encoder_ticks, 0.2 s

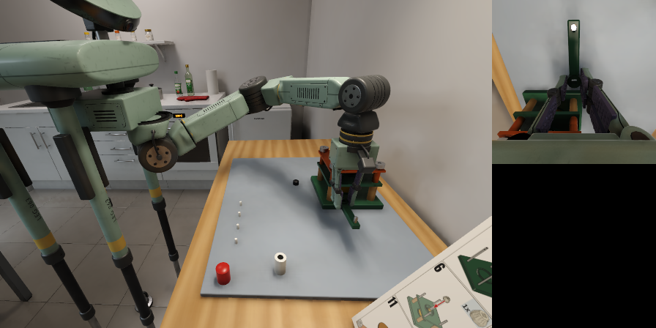R joints -30 112 86 87 69 95 31, 748 -152 101, 0 0 -100, -100 -1 0, 22. Torso joints 611. Base. Camera 551 -617 429, -7 89 -45, 100 6 -4
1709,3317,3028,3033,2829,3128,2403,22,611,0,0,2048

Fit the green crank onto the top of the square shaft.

1693,3355,2993,2962,2801,3190,2466,12,611,0,0,2048
